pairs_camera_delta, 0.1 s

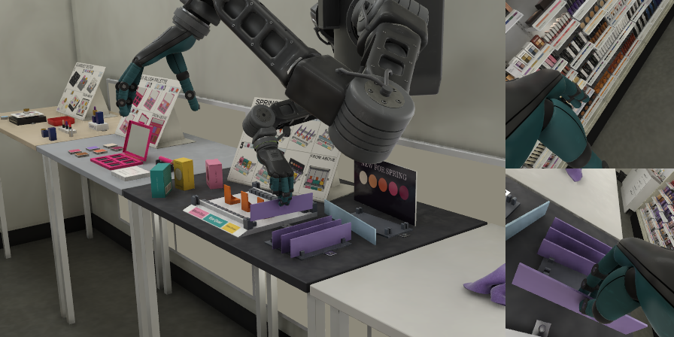R 79 83 1788, 4 97 25, 39 21 -90, 0, tips 15 39 124, 24 51 125, 6 54 124, -10 40 59. L -159 -107 1176, 4 97 25, 100 -6 8, 96, tips 15 12 123, 21 -106 124, 4 -106 125, -12 -107 122. Base. Camera 617, -4 -97 -25

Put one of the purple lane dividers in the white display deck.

R: position x=-14 y=-47 z=+11 rotation rx=-0.3 ry=-1.1 rz=+0.4 thumb thumb_x=+2 thumb_y=+12 thumb_z=-5 index index_x=-2 index_y=-8 index_z=-3 middle middle_x=-1 middle_y=-5 middle_z=-2 ring ring_x=+0 ring_y=+1 ring_z=-2 | L: position x=+0 y=+0 z=+0 | base forward=+0 left=+0 turn_left=+0.0
